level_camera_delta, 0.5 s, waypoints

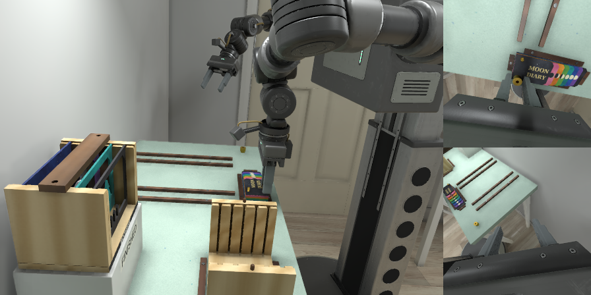R -17 274 1266, -39 71 -59, -84 -1 54, 63. L 131 389 747, 0 100 0, 1 0 100, 24. Camera 441, 2 37 93, 100 -6 0

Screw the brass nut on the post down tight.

R500500500 L500500500500369500500
